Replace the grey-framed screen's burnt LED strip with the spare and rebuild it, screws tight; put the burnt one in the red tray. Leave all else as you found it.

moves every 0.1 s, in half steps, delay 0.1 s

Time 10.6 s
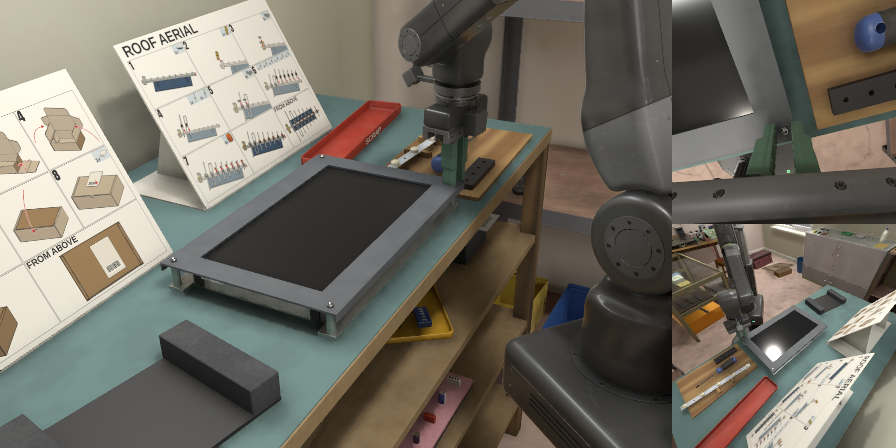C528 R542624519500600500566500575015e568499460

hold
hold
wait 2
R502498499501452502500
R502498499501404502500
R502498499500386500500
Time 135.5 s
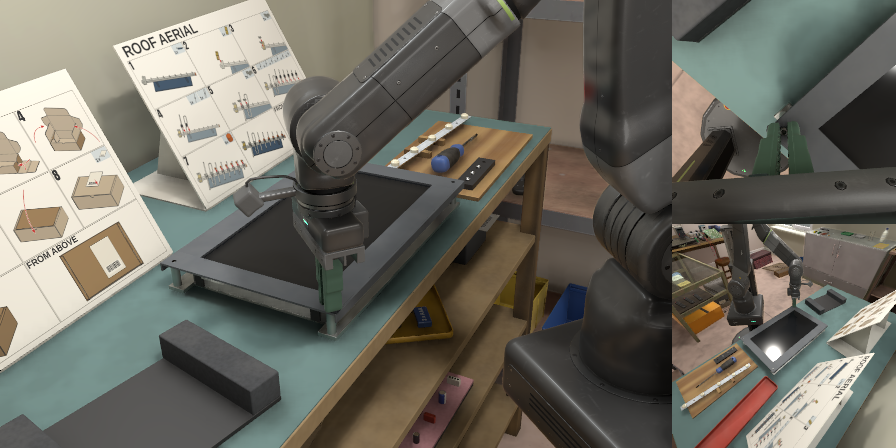C528 R493624435500600500465500594007e557499429

hold
R501498502500452500500
R501498502500404500500
R501498502500386500500
R501498502500384500500
R501498502500384500500
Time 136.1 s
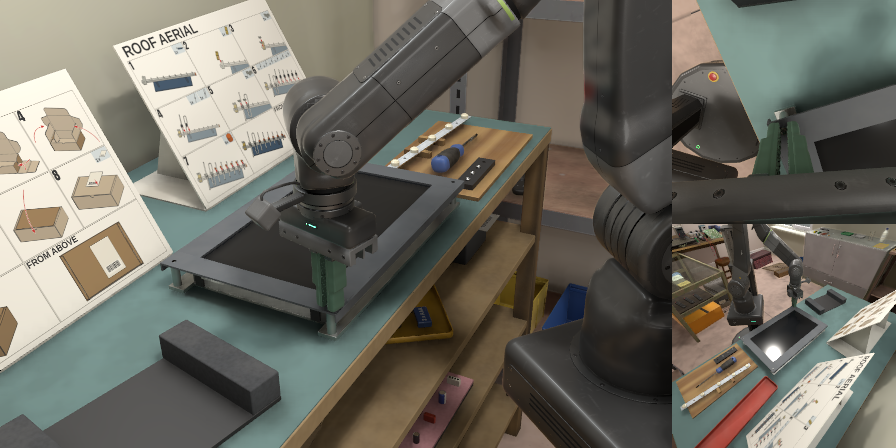C528 R493624435500600500427500569007e557499429

R501498502500384500500
R501498502500384500500
R501498502500384500500
R501498502500384500500
R503498501500384500500
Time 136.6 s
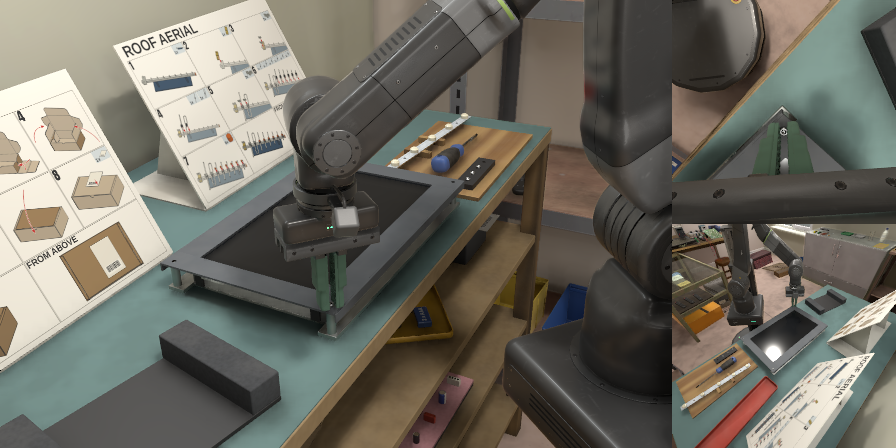C528 R493624435500600500410500457007e557499429

R503498501500384500500
R503498501500384500500
R503498501500384500500
R501498502500384500500
R501498502500384500500
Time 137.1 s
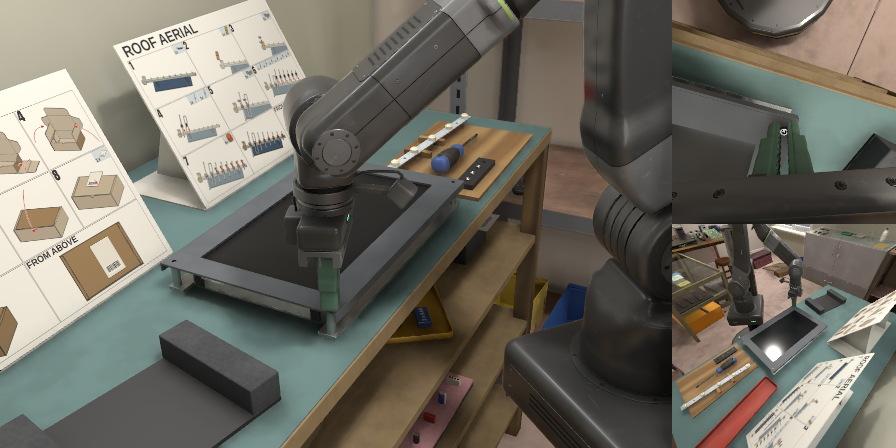C528 R493624435500600500485500401007e557498429

R501498502500382500500
R501498502501382502500
R501498502501384502500
R501498502501384502500
R501498502500384500500
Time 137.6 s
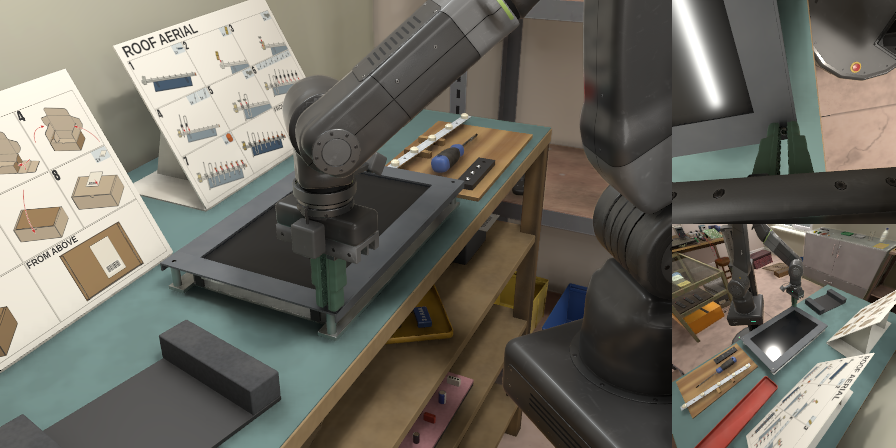C528 R493624435500600500587500451007e557498429

R501498502500384500500
R501498502501384502500
R501500502501384502500
R501500502500384500500
R501500502500384500500
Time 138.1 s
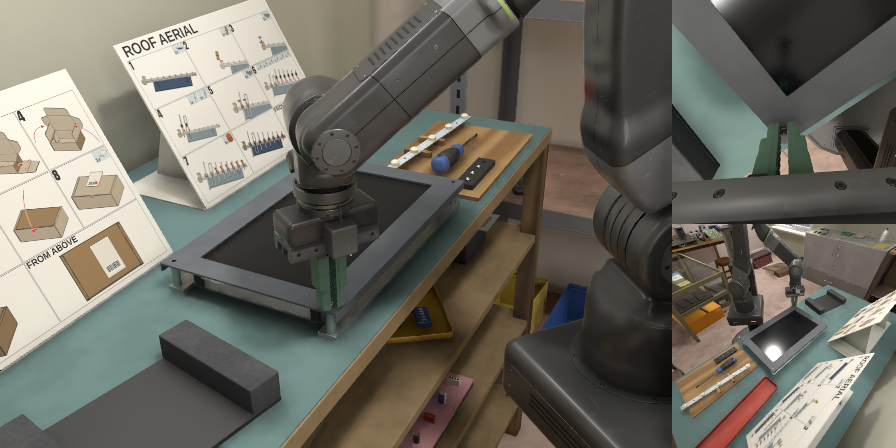C528 R493624435500600500584500555007e557498429

R501500502501388502500
R501500502501408502500
R501500502500432500510
R501500502500464500508
hold
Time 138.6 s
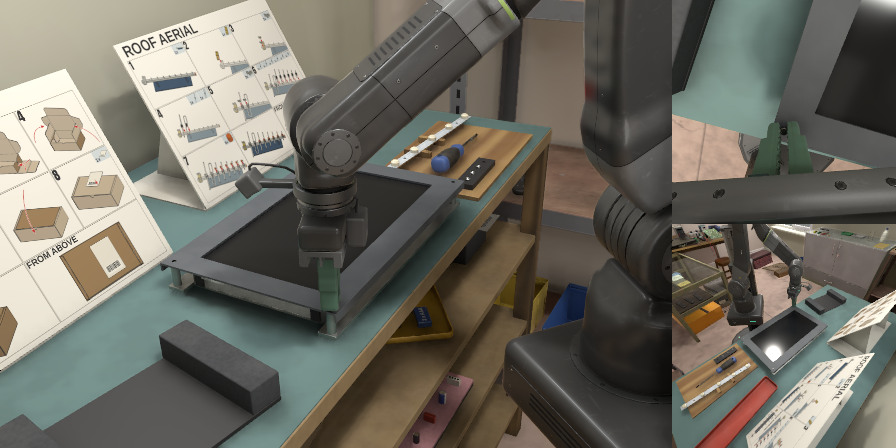C528 R493624435500600500508500600007e557499429

hold
R503500501500500500500
hold
R503498501500508500500
R501500502500548500500
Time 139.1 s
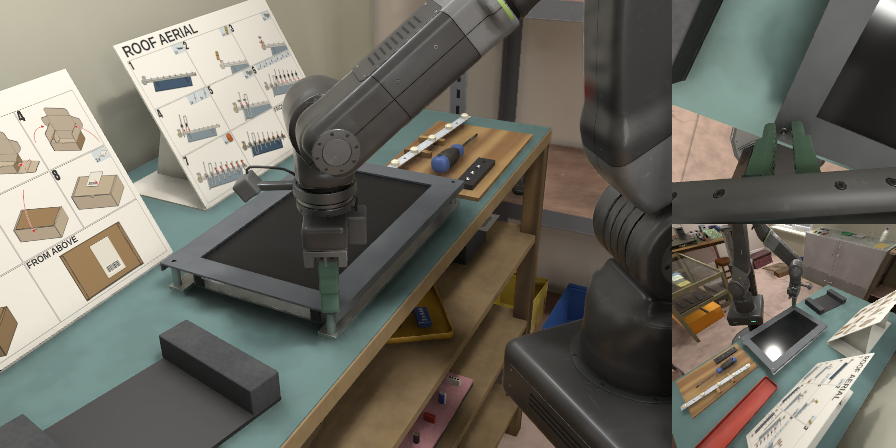C528 R493624435500600500503500600015e557498429

R501500502500592500500
R501498502500612500500
R503498501500616500500
R503500501501616502500
R502500499501616502500
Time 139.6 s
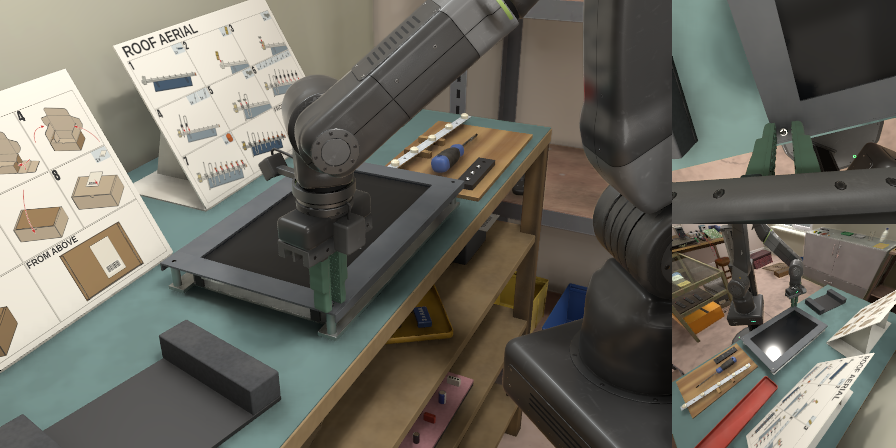C528 R493624435500600500573500568015e557499429

R500498500500618500500
R501498502498618501500
R501500502498616501500
R503500501500616500500
R503500501500616500500
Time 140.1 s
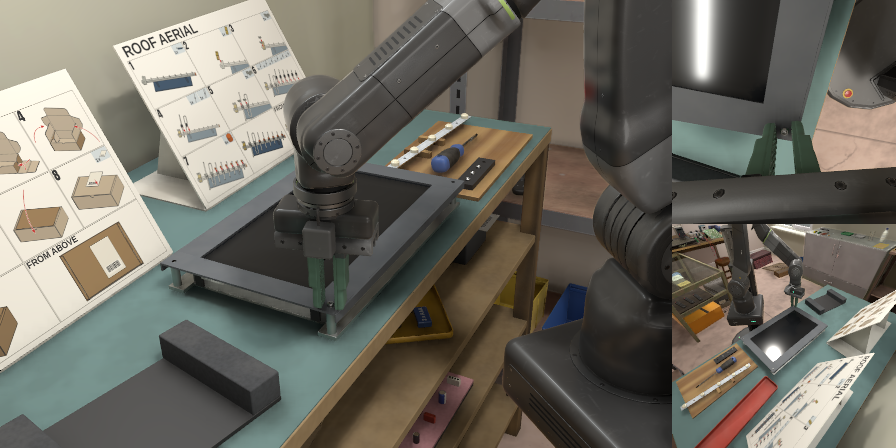C528 R493624435500600500594500466015e557498429

R503498501500616500500
R503498501500616500500
R501500502500616500500
R501500502498616501500
R501498502498616501500
